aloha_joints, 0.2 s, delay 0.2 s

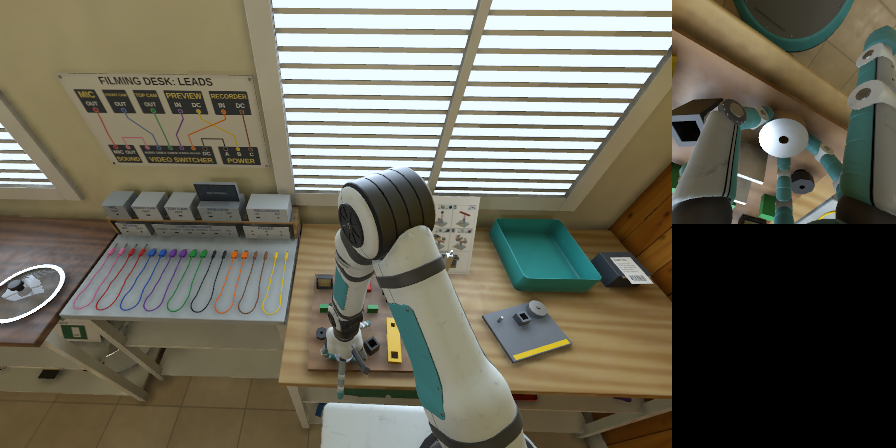R joints -30 44 129 0 6 -39, 370 180 816, 0 0 -100, 37 93 0, 50, tips 0 -33 147, 111 -36 131, 19 26 147, -20 27 147, -113 -37 129. Torso joints 774. Base. Camera 23 191 1722, 70 3 -71, 4 -100 0
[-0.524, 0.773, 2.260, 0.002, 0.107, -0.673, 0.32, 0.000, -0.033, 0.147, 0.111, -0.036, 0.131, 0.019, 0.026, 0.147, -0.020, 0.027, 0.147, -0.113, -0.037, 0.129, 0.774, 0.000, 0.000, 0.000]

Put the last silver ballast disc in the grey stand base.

[-0.524, 0.769, 2.263, 0.004, 0.108, -0.674, 0.21, 0.000, -0.018, 0.140, 0.102, -0.033, 0.138, 0.011, 0.015, 0.141, -0.011, 0.015, 0.141, -0.103, -0.034, 0.137, 0.774, 0.000, 0.000, 0.000]
